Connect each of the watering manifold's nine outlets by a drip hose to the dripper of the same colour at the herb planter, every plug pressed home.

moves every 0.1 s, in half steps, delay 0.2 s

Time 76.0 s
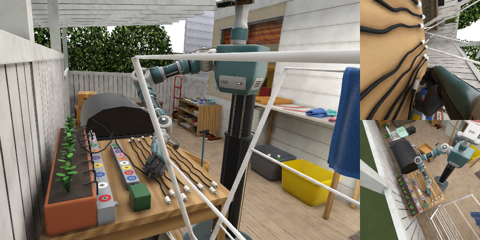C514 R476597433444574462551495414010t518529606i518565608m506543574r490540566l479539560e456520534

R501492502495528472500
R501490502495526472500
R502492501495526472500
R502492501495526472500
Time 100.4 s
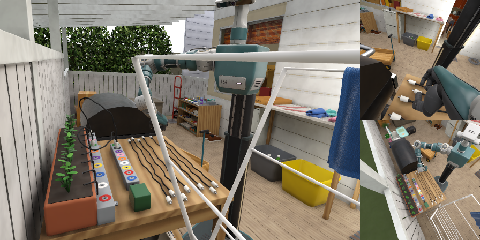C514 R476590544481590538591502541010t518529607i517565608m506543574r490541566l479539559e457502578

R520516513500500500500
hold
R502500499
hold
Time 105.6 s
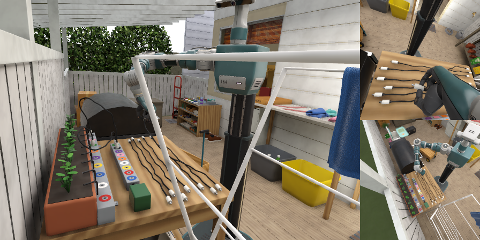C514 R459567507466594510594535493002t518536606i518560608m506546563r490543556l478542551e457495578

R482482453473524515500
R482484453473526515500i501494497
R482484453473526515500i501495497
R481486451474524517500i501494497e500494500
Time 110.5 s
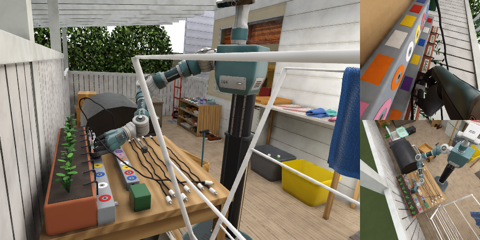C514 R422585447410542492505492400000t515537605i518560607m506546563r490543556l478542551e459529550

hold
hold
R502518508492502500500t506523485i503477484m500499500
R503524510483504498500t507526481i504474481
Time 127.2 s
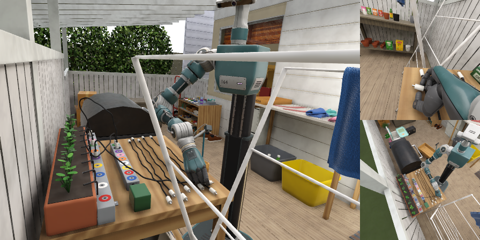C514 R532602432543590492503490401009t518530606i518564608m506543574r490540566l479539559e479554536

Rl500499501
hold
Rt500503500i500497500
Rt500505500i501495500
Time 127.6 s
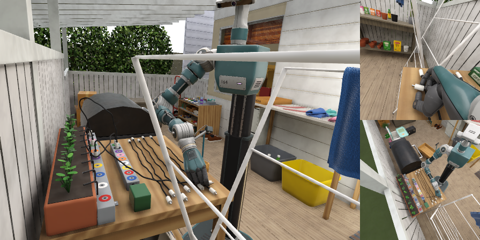C514 R532602432542590491502488401009t518530606i518564608m506543574r490540566l478539560e480554537

hold
Ri501495500
Ri500499500
Rt500502498i500495498m500500499r500500499l501501499
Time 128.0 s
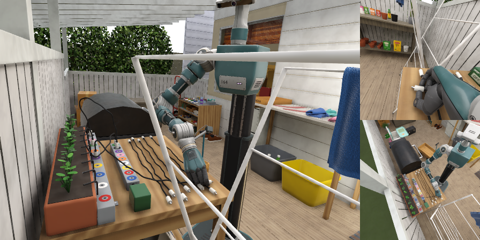C514 R532602432542590490502488401003t518534607i518560608m506543574r490540566l478539560e480554537

Rt501508495i502490494m500500497r500500497l501500497
Rt502513493i503486492
Ri503487493m500500497r500500497l501500497
Rt501513493m500500497r500500497l501500497
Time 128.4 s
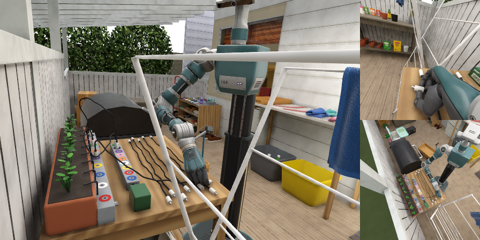C514 R532603432542590491502489401001t518534606i519558607m506543572r490540564l479539558e480554537

Ri503487493m500500497r500500497
Rt501513493m500500497r500500497l500500498
Rm500500497r500500497l500500498
hold
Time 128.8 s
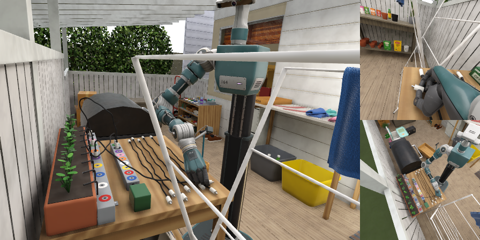C514 R533603432543590491503489401001t519535606i518558608m506543568r490540561l479539555e480554537

Rm500500497r500501497l500501498
hold
hold
Rt500514493i503486492m500501498r499501499l500501499
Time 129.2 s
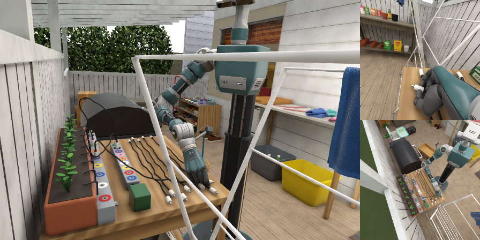C514 R533603432543590491503489401001t519535606i518557608m506543565r490541557l479540553e480554537

hold
hold
R502488501m500501499r500502499l500501499
R502460499
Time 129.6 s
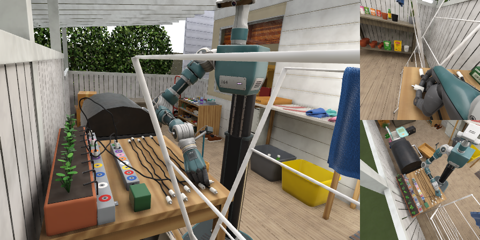C514 R533603432543590491502489401001t519535606i518557608m506544563r490542557l478541552e480554537

R492430502t500512493i502488493
R478410512t500508496i502491496
R457414524501500502500t500507496i502492496
R434428534500500506500t500508496i502491495
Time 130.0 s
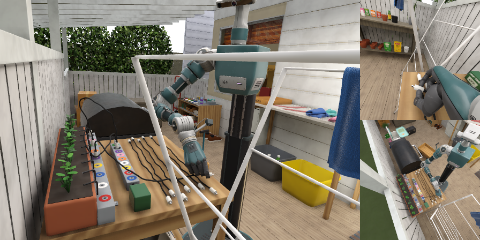C514 R530590433543590492502490401002t518535606i518557608m506545563r490543556l478542551e475551537

R419448540500500516500t500510495i501489494
R414462543501500529500t501512494i502488493
R419472540501500537500t501513493i503487492
R425474536502502539500t501512494i502488493
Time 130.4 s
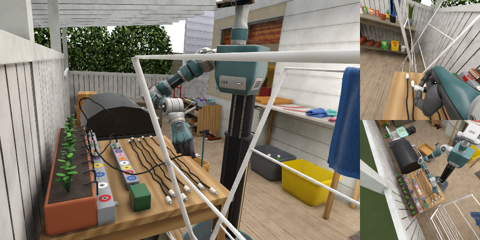C514 R514578441532594491503490401002t518534606i519557608m506545563r490543556l478542551e466540546

R432478534502502539500t501510495i499490494
R434478534502500541500t501506497i501493496
R438480533502500541500
R440480530500502539500
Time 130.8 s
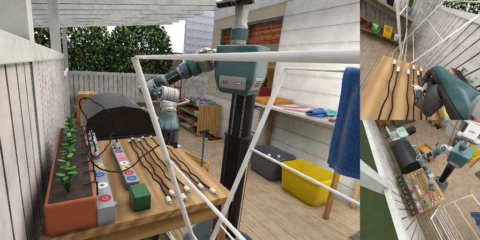C514 R497574449504600492505492400002t518534606i520557608m506545563r490543556l478542551e461532553

R442482530500502539500e489468528
R442482530502500539500
R444482529502500541500
R444484531500502541500
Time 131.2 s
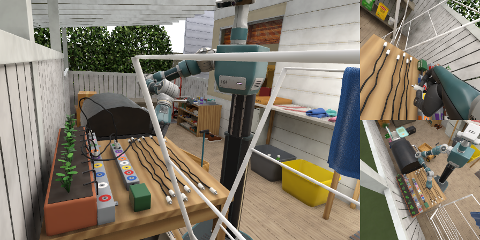C514 R482569455476597493506494400002t518534606i518557608m506545563r490543556l478542551e459526559

R445486533500502539500
R443488534502502539500
R441490536502502539500
R440494539502502539500
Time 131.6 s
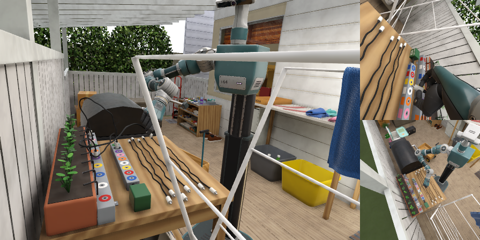C514 R469566462449586494506496400002t518534606i518557608m506545563r490543556l478542551e459522565

R439498543500500539500
R438504547500500539500
R440518547502502539500
R443532542501502535500
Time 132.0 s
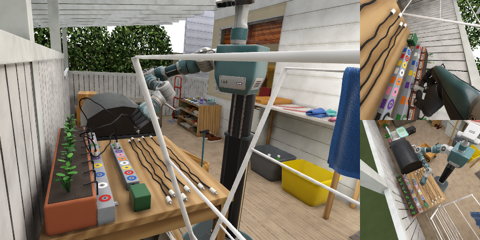C514 R454565471427568494506498400002t519534606i518557608m506545563r490543556l478542551e460518575

R456544528501500529500
R474548513500500523500e506516500
R490536501500502515500
R499516498
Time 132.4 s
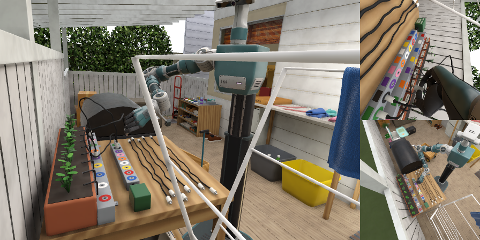C514 R444573477414551495505500400002t519534606i518557608m506545563r490543556l478542551e462520579

R504502499501500502500
R504498501
hold
hold
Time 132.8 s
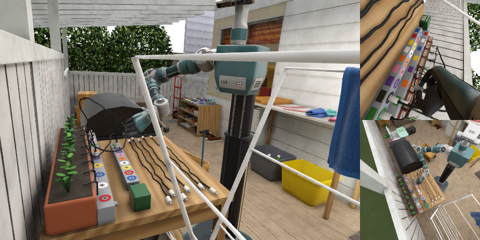C514 R443575477412548496505500400002t519534606i518557608m506545563r490543556l478542551e462521578

hold
hold
hold
hold
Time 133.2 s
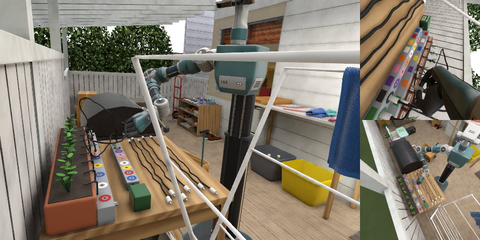C514 R443575477413548496505500400002t519534606i518557608m506545563r490543556l478542551e462521578

hold
hold
hold
R502512499
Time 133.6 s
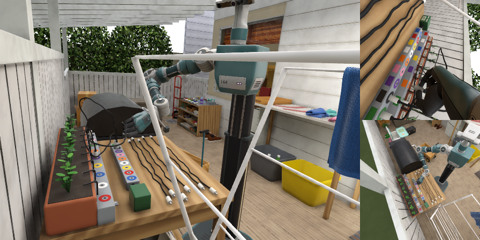C514 R443575477413548496505500400002t519534606i518557608m506545563r490543556l478542551e462521578

R502526499501500502500
R504542499502500506500
R501546498500500508500
R489540497500500508500
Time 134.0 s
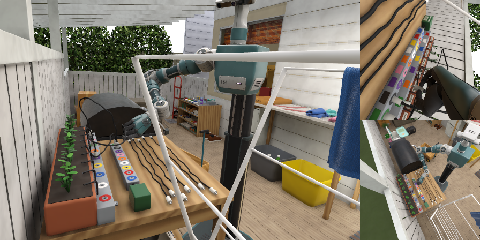C514 R443580477412547496505501400002t519534606i518557608m506545563r490543556l478542551e463524576

R477528498502500506500
R475514498501500504500
R479504499
R489500499501500502500
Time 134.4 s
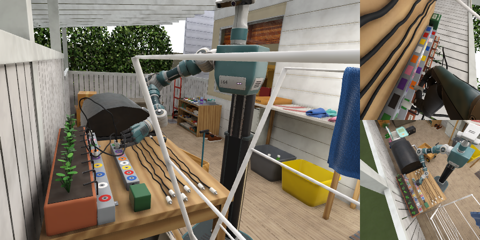C514 R439587476410543496505502400002t519534606i518557608m506545563r490543556l478542551e464528575

hold
R502498499
hold
hold
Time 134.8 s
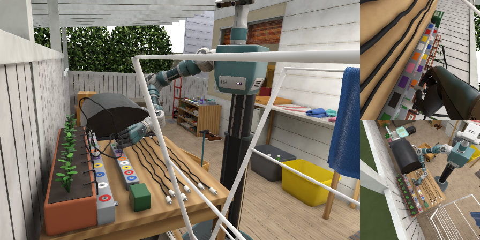C514 R437587476409542497505502400002t519534606i518557608m506545563r490543556l478542551e464528575

hold
R504502499499500502500t500509496i501492496
R504506499495500505500i502491495
R504508499497500505500
R502508499
R502506499500500500500
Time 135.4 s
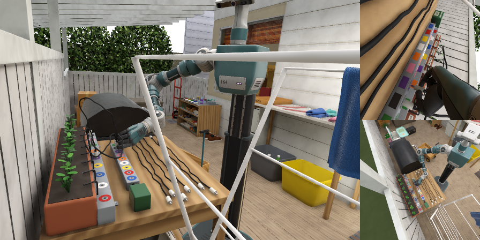C514 R437588476409540496505500400002t518534606i519557608m506545563r490543556l478542551e465529574

R502508501499500496500
R503508503501500496500t502511494i501489493
R505510505500500494500t503513493i502487492
R505510505500500494500t503515492i503486491
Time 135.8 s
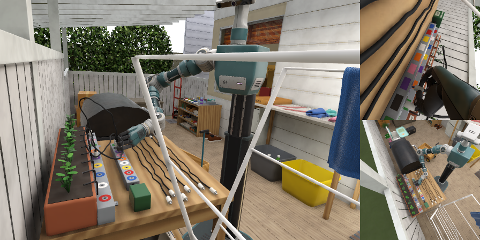C514 R437588476409541496505500400002t517534606i519557608m506545563r490543556l478542551e465529574

R503510503t504516491i504484490
R501510504t503518490i504482489
R503510503499500498500t503519489i504482488
R503508505
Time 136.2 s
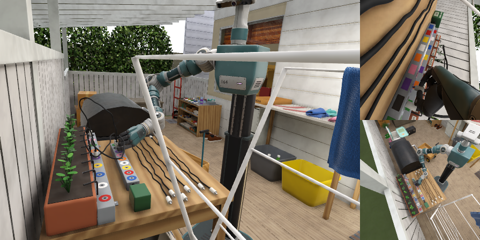C514 R437589476410543496505500400002t517535606i518557608m506545563r490543556l478542551e465529574

hold
hold
hold
R503512505491508498500
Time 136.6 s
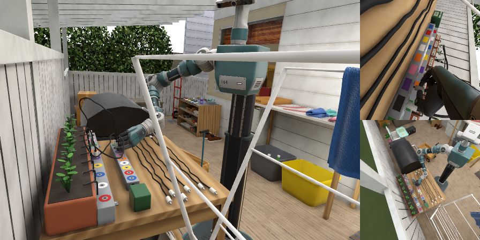C514 R437589476410544495505499400001t516535606i518558609m506545563r490543556l478542551e465529575

R503518505481514499500t505525482i506475480
R504522507479514499500t506529478i507473476
R504524509479512497500i507472476
R506524507483510498500
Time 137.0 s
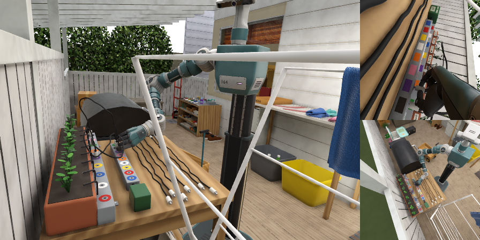C514 R437590477410544497497488401001t515536606i518558609m506545563r490543556l478542551e467532574

R509524502487510499500
R506526498491508498500
R503526497491506496500e505514488
R499526498491506496500
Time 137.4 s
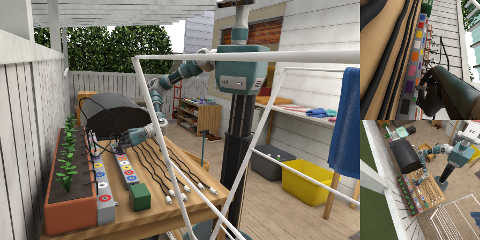C514 R437591477410543498491476403000t512538605i518560609m506545563r490543556l478542551e469536574

R499524502491506498500
R501524504491506498500
R503526503491506498500
hold
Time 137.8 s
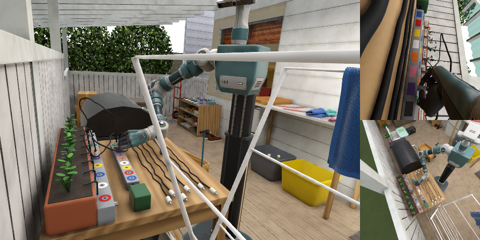C514 R437592477410544498486468406000t511538604i518560609m506545563r490543556l478542551e469537573

R505524503499502498500
hold
hold
R502510499512494499500t511526481i507470476
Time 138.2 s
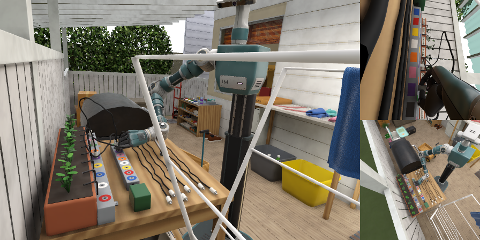C514 R437592477410544499484465407000t511538604i518560609m506545563r490544556l478542551e470538572

R500498500521488503500t509519488i505476483m500499503r500499501l500499501
R501496498526484506500t507505498i502491494m500498507r500499504l501499503
R504498499527484507500t505493501i499503498m500499507r500498505l501497506
R510498499526484506500t505491502i499506499m500499508r500498508l501498507
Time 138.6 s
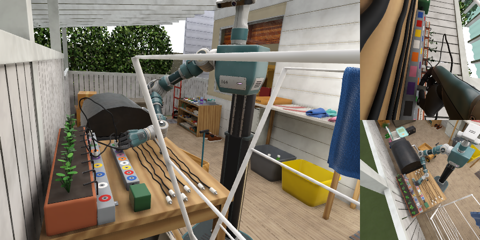C514 R437592477410543498491477403000t513537605i519559609m506544565r490543557l478541552e468535574

R519494501524486504500t504491502i499507500m500500506
R536480495515490502500t501495501m500499503r500498503
R553470490506494500500t500499499i500501500m500501502r500500502l500500501
R553456488509492496500t499501499i500499500r500500501
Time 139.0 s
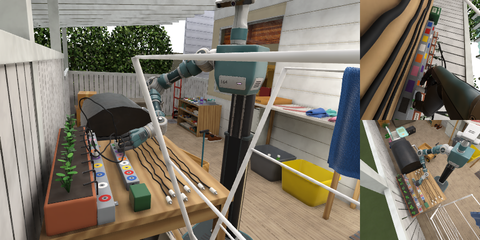C514 R440590477409541496501493400012t518528607i518566608m506543574r490540565l479539559e467532574

R543444491516486492500
R529440492522478488500
R522446496525476485500
R518452504527476485500
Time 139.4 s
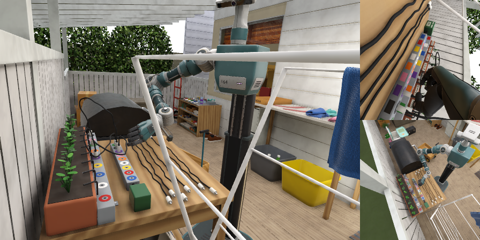C514 R449580474412546492511503401011t517529606i518565608m506544575r490540566l478539559e464526576

R517458510525474483500
R518464520525474483500
R515472527526474483500
R514480531527476485500
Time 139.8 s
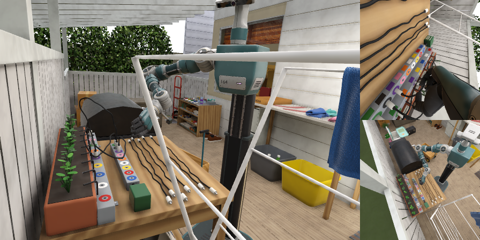C514 R453571476420558486530519407011t517529606i518565608m506544575r490540566l478539559e461513580

R511484534527476485500
R512490536526476483500
R512494536526474483500
R509496535527474485500
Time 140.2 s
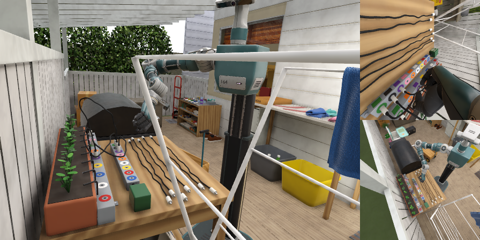C514 R455568483430569485549532419011t517529606i518565608m506544575r490540566l478539559e461503586

R509496535527476485500
R509498535526476483500
R509500535526474483500
R509500535527474485500
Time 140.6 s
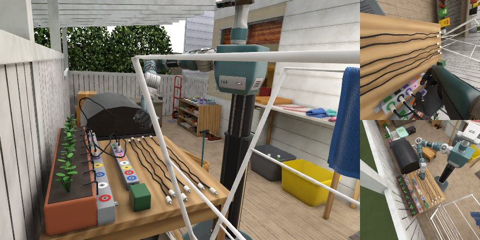C514 R457568491441580487567539436011t517529606i518565608m506544575r490540566l478539559e462498588

R509502535527474485500
R507502535526476483500
R507504535526476483500
R507504533527474485500
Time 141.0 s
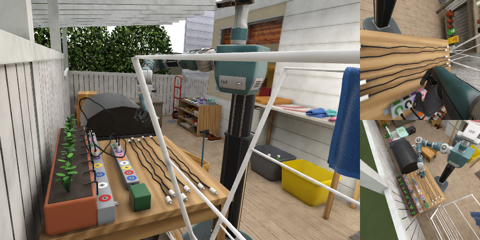C514 R458569499453588493581541458011t517529606i518565608m506544575r490540566l478539559e461498588

R507504533527474485500
R505506536527476485500
R504508538527476485500
R503510536526476487500e491504480
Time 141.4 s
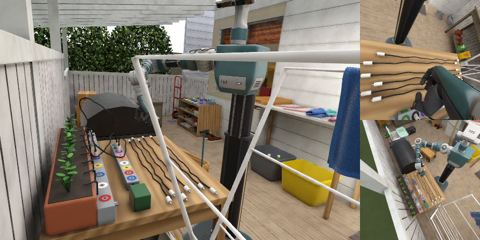C514 R460570506463593503591536482011t517529606i518565608m506544575r490540566l478539559e460500584

R503510536526476487500
R501512537527476485500
R501518537527474485500
R497524534527474485500
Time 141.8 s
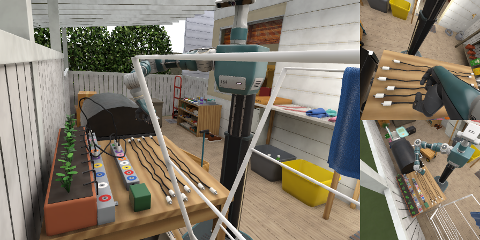C514 R460573515472595515596527505011t517529606i518565608m506544575r490540566l478539559e458501580

R494528531527476485500
R490534525527476485500
R485542521526474487500
R475550515526476487500
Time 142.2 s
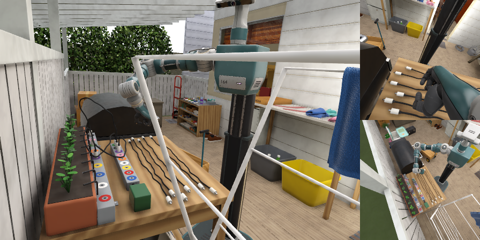C514 R458579522479594529595513527011t517529606i518565608m506544575r490540566l478539559e456506573

R465552507522480488500
R447548495513488493500
R434540484
R439526479
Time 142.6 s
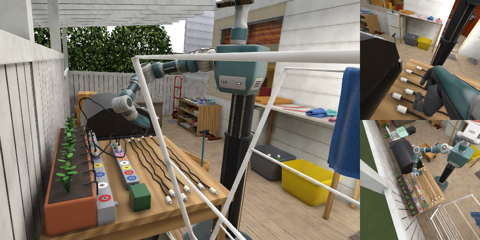C514 R450589524482590540591500541011t517529606i518565608m506544575r490540566l478539559e455514562

R453512479
R476504488
R495500495
hold
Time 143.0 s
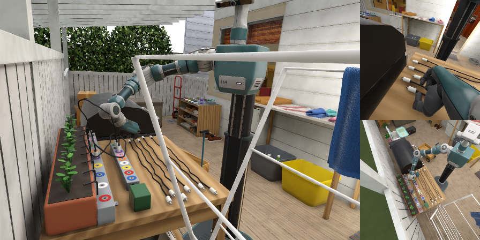C514 R439593520482590540591499541011t517529606i518565608m506544575r490540566l478539559e455517554

hold
hold
R502498499
R502500501
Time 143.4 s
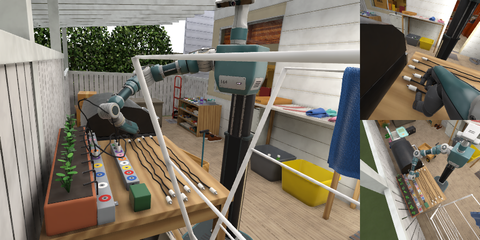C514 R439593520482590539591500542011t517529606i518565608m506544575r490540566l478539559e455517554

R500508508
R500518516
R500530523502498501500
R500540523
R500536515
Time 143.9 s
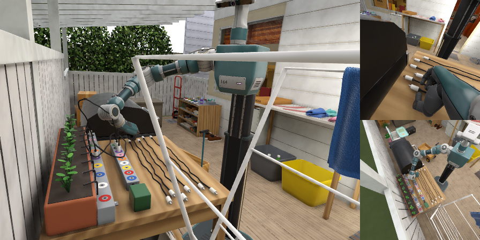C514 R439597523481590540591500542011t517529606i518565608m506544575r490540566l478539559e455518555

R500526508e501506489
R503514503
R502504501
hold
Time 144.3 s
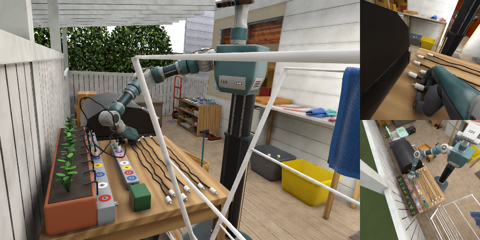C514 R438603525481589540591500542011t517529606i518565608m506544574r490540566l478539559e455520553

Rm500499500
Rt500501500i500499500
Rt500504500i500495500
Rt500504500
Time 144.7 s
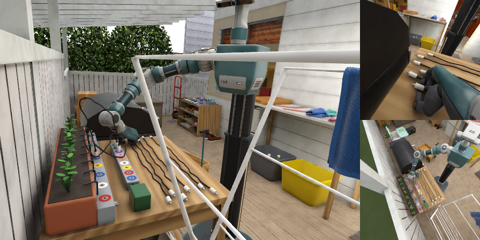C514 R438603525481590540591500542010t517529606i518565608m506543574r490540566l478539559e456520553

Rt500504500
Ri501495500m500501500
Rt500502500i501495500
Rt500502500i501495499
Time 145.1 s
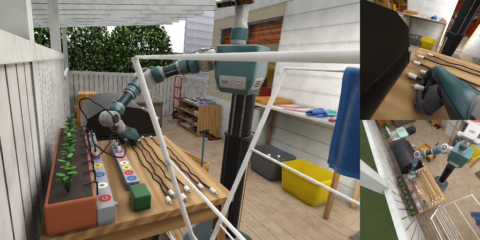C514 R438603525481590540591500542004t517533606i518562608m507543574r490540566l478539559e456520553

Rt500499500i500499499
Rt501503498i501494497m500500499r500500499
Rt501508496i502490495m500500497r500500497l501501498
Rt502513493i503486492l501501497
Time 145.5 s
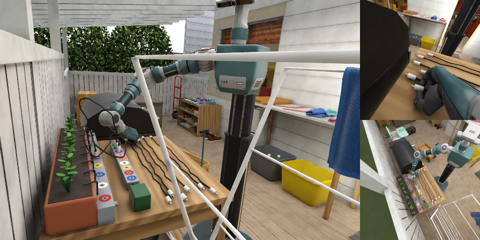C514 R438603525481590540591500542003t518534606i518560608m507544574r490540566l478539559e456520553

Ri502487493m500500497r500500497
Rm500500497r500500497l501500498
Rm500500497r500500497l501500498
Rt502513494m500500497r500500497l500500498
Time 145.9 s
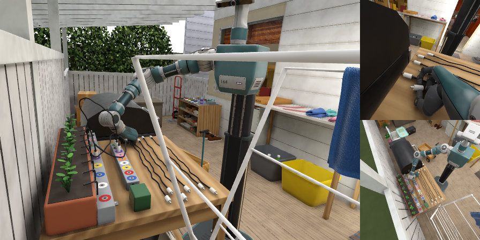C514 R438603525481590540591500542000t517535605i525557607m507544570r490540562l479540556e456520553

Ri497488494m500500497r500500497l500500498
hold
Rt502513493m500500497r500501497l500501498
hold
